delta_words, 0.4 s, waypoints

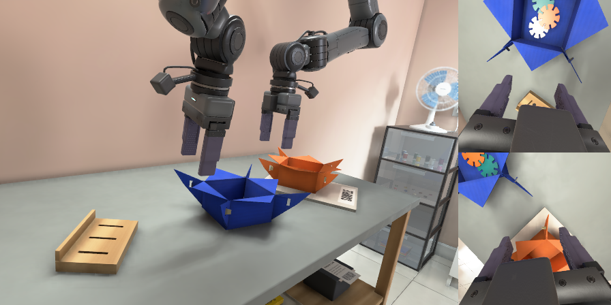R 136 128 752, 0 100 0, -51 0 86, 80. L -43 135 514, -9 99 15, 49 17 -85, 74. Base. Camera 270, 2 23 97, 99 -11 0

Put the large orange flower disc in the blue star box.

R right 0 L left 57 up 8 near 51 tipnear 8 tipright 5 open 6 B500500500
